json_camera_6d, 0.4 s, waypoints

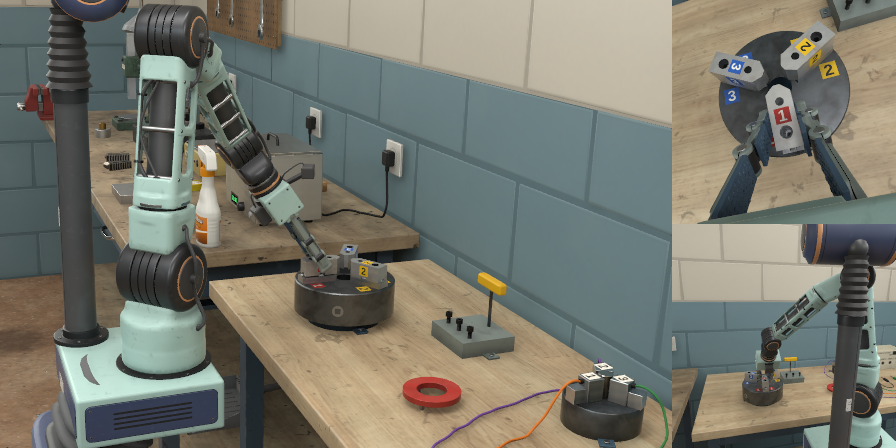R -36 67 1846, 51 75 43, 38 26 -89, 30. Base. Camera 690, 3 -96 -27
{"arm": {"position": [-0.036, 0.067, 1.846], "rotation": [0.775, -0.613, 0.154, 0.379, 0.255, -0.889], "gripper": 0.030}, "base": [0.000, 0.000, 0.000]}

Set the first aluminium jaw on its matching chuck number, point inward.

{"arm": {"position": [-0.036, 0.063, 1.844], "rotation": [0.774, -0.614, 0.153, 0.379, 0.256, -0.889], "gripper": 0.001}, "base": [0.000, 0.000, 0.000]}
